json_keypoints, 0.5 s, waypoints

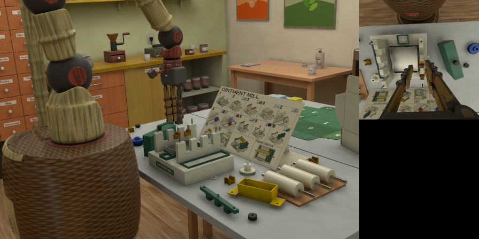R 386 42 878, 0 0 -100, -10 100 0, 34. Base. Camera -219 -1152 1254, 44 85 -28, 88 -47 -6
{"arm": {"points": [385.4, 42.2, 997.7, 388.4, 15.1, 877.8, 383.2, 68.4, 877.6]}, "base": [0.0, 0.0, 0.000]}

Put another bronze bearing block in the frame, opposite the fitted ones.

{"arm": {"points": [403.3, -66.1, 1019.1, 406.5, -92.8, 899.1, 399.6, -39.7, 899.1]}, "base": [0.1, 0.0, 0.000]}
